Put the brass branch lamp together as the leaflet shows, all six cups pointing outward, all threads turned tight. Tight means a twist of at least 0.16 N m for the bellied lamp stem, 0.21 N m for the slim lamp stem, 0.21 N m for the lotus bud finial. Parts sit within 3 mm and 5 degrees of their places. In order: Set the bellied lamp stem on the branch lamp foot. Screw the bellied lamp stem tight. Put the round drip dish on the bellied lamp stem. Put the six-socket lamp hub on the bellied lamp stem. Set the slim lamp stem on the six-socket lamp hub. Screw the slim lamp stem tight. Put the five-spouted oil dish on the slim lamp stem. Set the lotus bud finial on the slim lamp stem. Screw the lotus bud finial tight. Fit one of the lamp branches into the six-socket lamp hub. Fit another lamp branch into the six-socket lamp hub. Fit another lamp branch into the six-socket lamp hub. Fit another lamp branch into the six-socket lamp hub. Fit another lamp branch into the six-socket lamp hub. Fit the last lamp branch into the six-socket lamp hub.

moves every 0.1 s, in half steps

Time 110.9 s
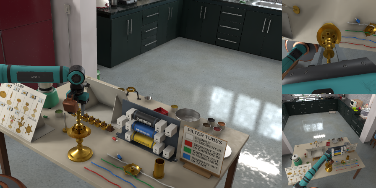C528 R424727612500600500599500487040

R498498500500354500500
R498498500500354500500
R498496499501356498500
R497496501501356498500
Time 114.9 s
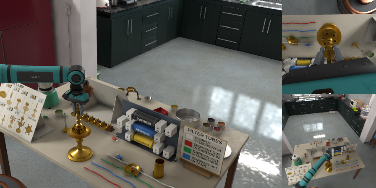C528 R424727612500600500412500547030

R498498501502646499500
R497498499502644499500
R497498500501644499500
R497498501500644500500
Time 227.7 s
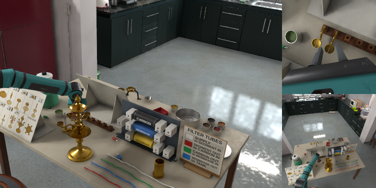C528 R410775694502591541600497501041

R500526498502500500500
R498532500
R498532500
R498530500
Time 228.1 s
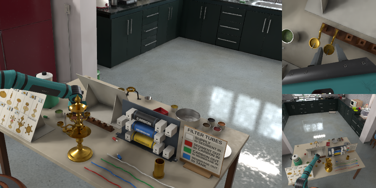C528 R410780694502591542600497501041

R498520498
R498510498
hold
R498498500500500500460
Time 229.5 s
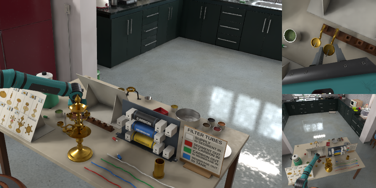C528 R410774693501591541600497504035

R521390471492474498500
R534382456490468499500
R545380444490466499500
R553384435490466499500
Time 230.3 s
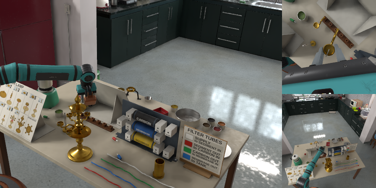C528 R426740674490595531592498538035

R572436391497464501500
R572448383498464499500
R570460379500464500500
R567468375500466500500
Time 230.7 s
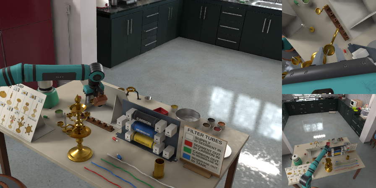C528 R437731655484595528583498556035

R564476370500466500500
R557482367502466501500
R551490362500464503500
R540496358500464503500
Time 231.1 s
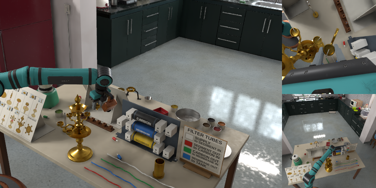C528 R447729634478594525571498570035

R529500355500462503500
R514504353500462503500
R499506352500458503500
R484512353501456504500
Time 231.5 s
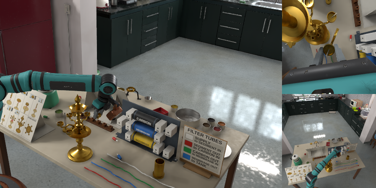C528 R449730611472594520555498584035

R474514357501454504500
R469516376499454505500
R468516401498456505500
R468516444498464505500
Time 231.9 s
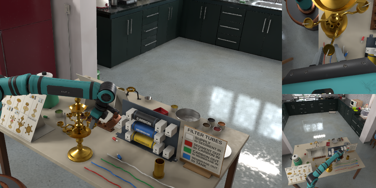C528 R445732592466593513533499594035

R469514482499474503500
R468510510499484503500
R468508526
R475504523
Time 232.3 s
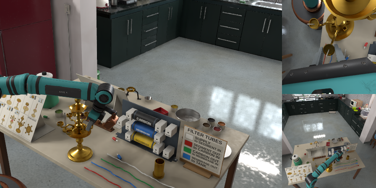C528 R440735593463593509524501597035

R483502515500500500500
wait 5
R496496501
hold
R497496503
hold
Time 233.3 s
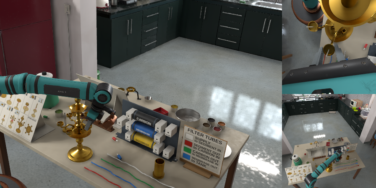C528 R439735594463593509524500597035

hold
R496502501
R496506501
R496510501
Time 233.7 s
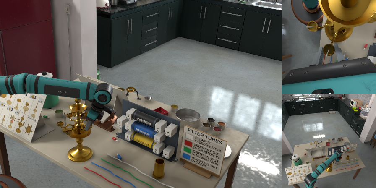C528 R439735594463593509524500597035

R496510501
R496514501
R496518501
R498522500
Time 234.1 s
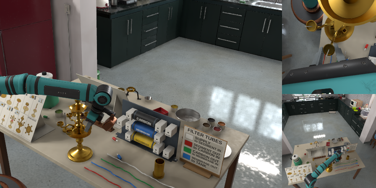C528 R439738594463593509524500597035

R498522500
R498516500
hold
hold
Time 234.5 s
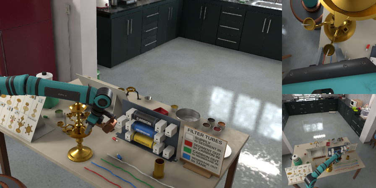C528 R439741594463593509524501597035

hold
R498498500500500500513
hold
hold
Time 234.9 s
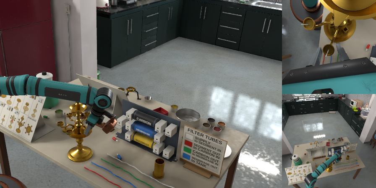C528 R439741594463592509524501597048

hold
R498494499
R501482498
R508468500500502500500
R517456518500508502500
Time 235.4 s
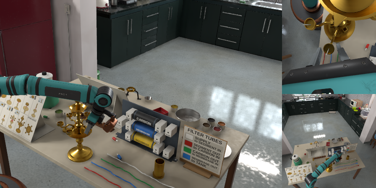C528 R440739594463592509525500597048

R523452544501514504500
R525456580503520505500
R525464609504522505500
R520472632504524505500
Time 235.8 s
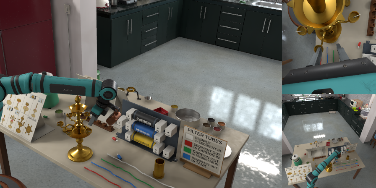C528 R444733607462591514534500594048

R514476643504524505500
R501480647504524505500
R488484651504524505500
R474490649503524503500
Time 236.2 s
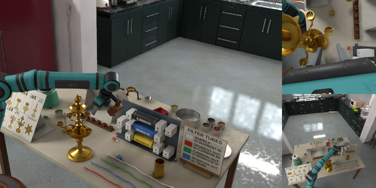C528 R445730630462590520546500589048

R464498648504524503503
R453510641504524503500
R445524636505524501500
R438540631506524501500
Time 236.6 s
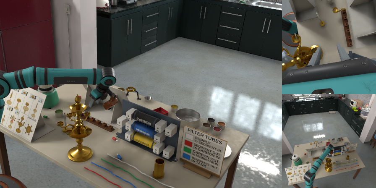C528 R438732652463589526557499582051

R434552624506524501500
R432564618506524501500
R428572610506524501500
R424576603506524501500
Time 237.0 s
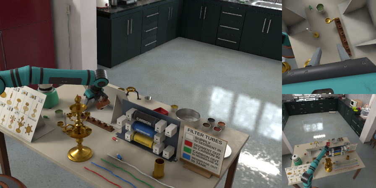C528 R428742671466588533567498574051

R421580598506526500500
R416582592506526500500
R415586588506528500500
R412586582506528500500
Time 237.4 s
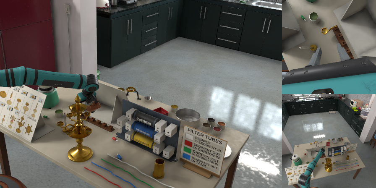C528 R416756685471587539577497564051

R412586580506528500500
R414584575504526501500
R422576569504524501500
R437564554504520501500
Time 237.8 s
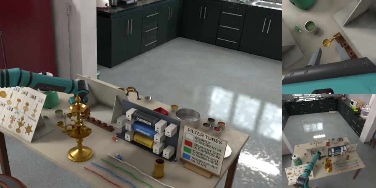C528 R403769698476586545585496552051

R452546538504514500500
R470526522503510499500
hold
hold
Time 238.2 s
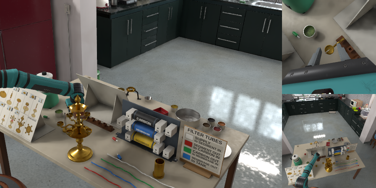C528 R398774701479585548588495548051

R497500501500500500500
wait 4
R499498497
hold
hold
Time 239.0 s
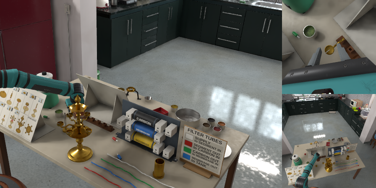C528 R398774701479585548588495548051

hold
R499508497
R499516497
R499528497
R498534499
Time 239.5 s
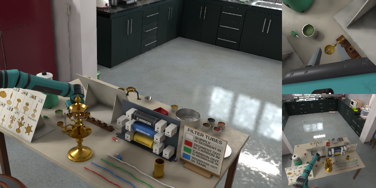C528 R398776701479585548588495548051

R498534499
R498530499
R498518499
hold
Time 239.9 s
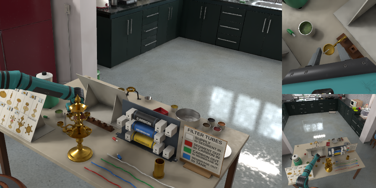C528 R398781701478585548588495548051

R498502499
R498500499500500500460
R498498499500500500460
R498498499500500500460
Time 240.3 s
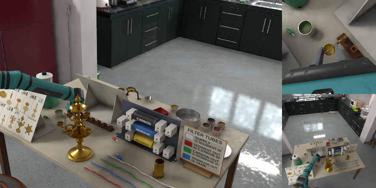C528 R398782701478585548588495548035

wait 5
R498482499
R498466499
R497450496501494498500
R498442495501488498500
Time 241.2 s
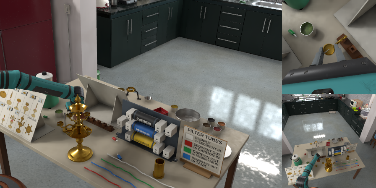C528 R398778701478585547587496548035

R501442489500476496500
R504442481499464497500
R509440470499454494500
R513440460498450496500
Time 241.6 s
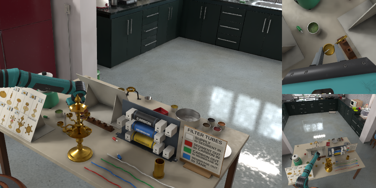C528 R399769699473586543578494562035

R519440451498450496500
R522440444497448494500
R527442439497448494500
R528442436498448494500
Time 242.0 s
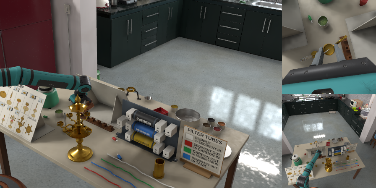C528 R402760691465588533558493581035

R532442434497448495500
R533440431497448495500
R535440428497448495500
R536440426498448494500
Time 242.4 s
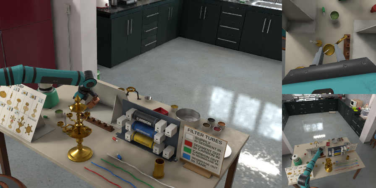C528 R407751680460589521532492594035

R538442426496448495500
R539442426497448495500
R539442424497448494500
R540442423497448494500
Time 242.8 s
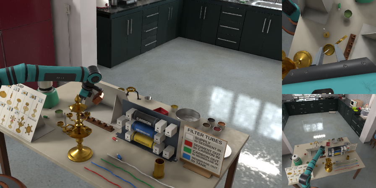C528 R414742668458591508504493600035

R541444424496448494500
R543444423496448496500
R544446422496448496500
R546446423497448495500
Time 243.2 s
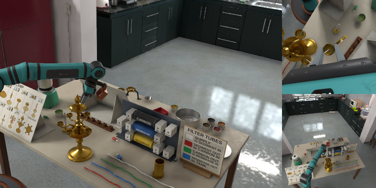C528 R421734656461592495476495597035

R549450422495448495500
R551452422495448496500
R552456420494448498500
R555460420495448497500
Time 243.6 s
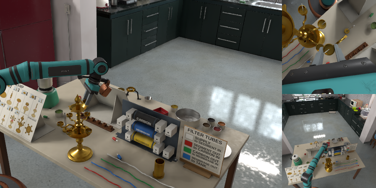C528 R429726644466592483449497586035

R560466419494448499500
R563472419493448500500
R568486418492448504500
R571500421490448505500
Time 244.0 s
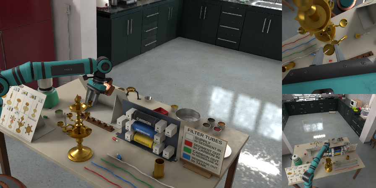C528 R439722631472592471427499569035

R572522427489448505500
R569540436488448504500
R560554450488450504500
R546558463489452504500
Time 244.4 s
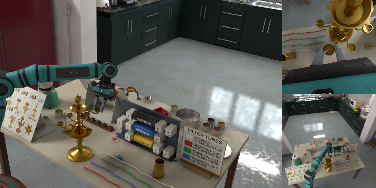C528 R450727620479589459411500546035

R519548477490462503500
R493534483494470501500
R471518490
R459510490
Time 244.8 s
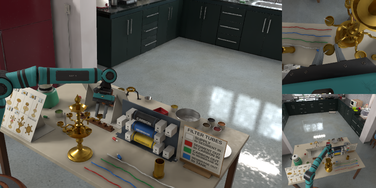C528 R452734617486587452404500529035

R465506494
hold
hold
hold
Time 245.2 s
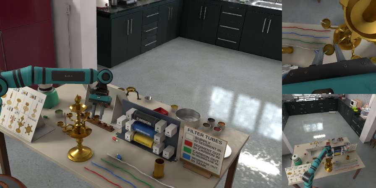C528 R448735616487587452404501528035

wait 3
R496496501
hold
hold
R495500504
R495506504
R495508504
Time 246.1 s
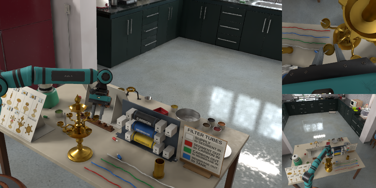C528 R447735616487587452404501528035

R496512501
R498514501
R498518501
R498522501500500500500
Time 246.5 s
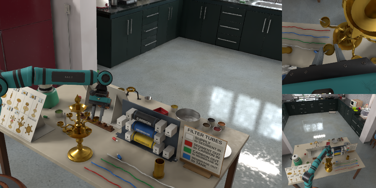C528 R447738616487587452404501527035

R496524501
R496516501
hold
hold
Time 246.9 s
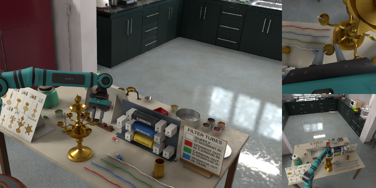C528 R447741616487586452404501527035

hold
R496498501500500500513
hold
hold
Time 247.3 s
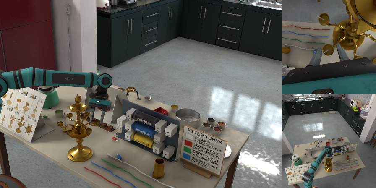C528 R447741616487586452404500527048

hold
R498494501
R500484506
R502472514502500499500
R505464519510500499503
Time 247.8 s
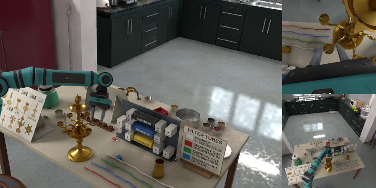C528 R448739617487587452404500527049

R511464518522500496508
R521464509534498495500
R528466496542498493506
R535464484545496492500
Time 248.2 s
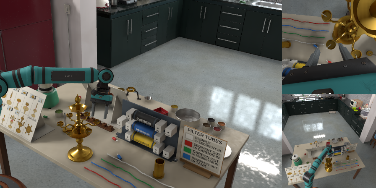C528 R451734619489594468404498526062

R538464473547496491507
R535462462547496491500
R531460453547496490508
R523456445549494490500
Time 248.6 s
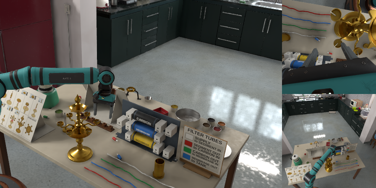C528 R457728613494600493403496523077

R516454440549494488503
R512452436549494489500
R505452431546494488500
R503452428547494488500
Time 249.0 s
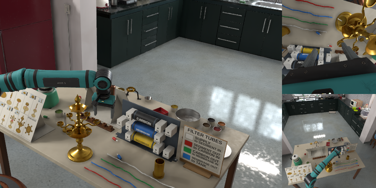C528 R459721602500598520402496519080

R499452425547494489500
R496450423547494489500
R495450424547494488500
R492450428545494489500
